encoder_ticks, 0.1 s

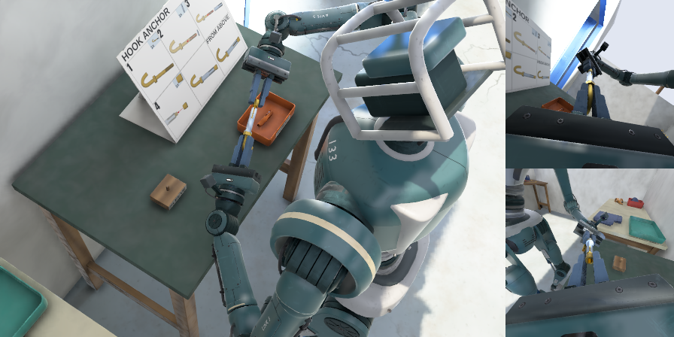R joints 54 59 -70 97 -33 70 -115, 384 -140 1021, -29 91 -29, 85 39 35, 14. L joints 1 25 -41 107 141 -33 86, 351 -43 989, 29 -91 29, -91 -17 38, 9. Torso joints 457. Base. Camera 7 586 2043, 24 -46 -85, -84 -53 6
2663,2725,1253,3150,1668,2850,735,14,2060,2338,1580,3265,3653,1678,3031,9,457,0,0,2048

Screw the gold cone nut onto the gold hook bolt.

2674,2728,1232,3154,1678,2837,855,0,2044,2322,1607,3264,3610,1658,2938,0,457,0,0,2048
